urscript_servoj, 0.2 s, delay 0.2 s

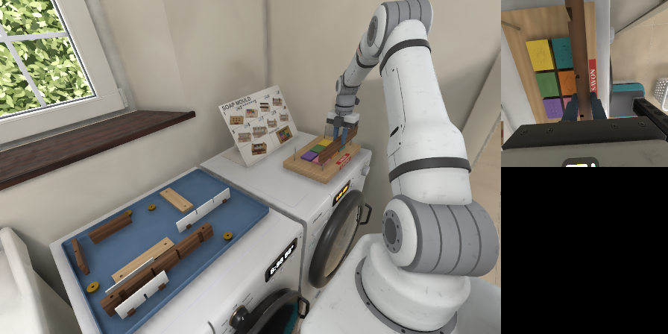R joints 53 45 81 0 54 36, 437 -504 971, -1 1 -100, -100 -2 1, 22. Torso joints 559. Base. Camera 78 351 1424, 61 -57 -54, -71 -70 -7
servoj([0.9281, 0.7904, 1.4157, -0.0006, 0.9435, 0.6202])
rq_move(205)
set_torso([0.559])
set_base([0.000, 0.000, 0.0000])

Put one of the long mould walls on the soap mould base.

servoj([0.9277, 0.8189, 1.4245, -0.0011, 0.9055, 0.6230])
rq_move(255)
set_base([0.000, 0.000, -0.0001])
